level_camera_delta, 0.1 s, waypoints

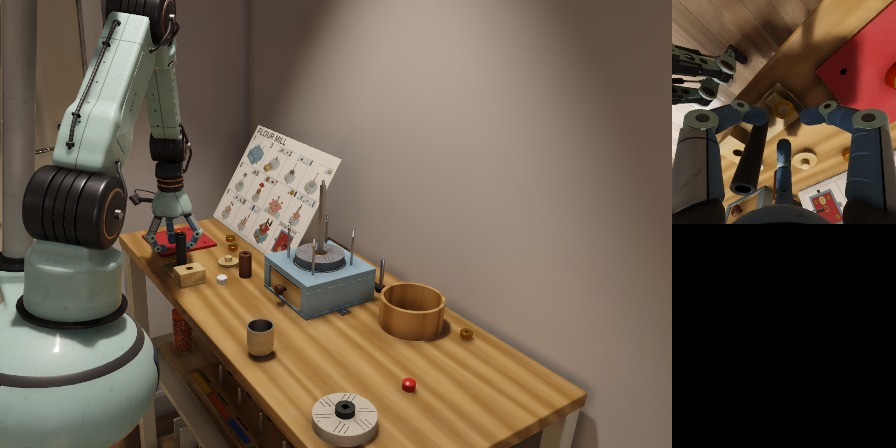R -359 592 1322, 0 100 0, 62 0 78, 40, tips 0 -28 133, 24 14 133, -24 14 133. Base. Camera 641, 2 36 93, 100 -5 0

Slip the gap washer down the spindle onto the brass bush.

R500530500500499500501t500500500i500500500m501500500 B501499500
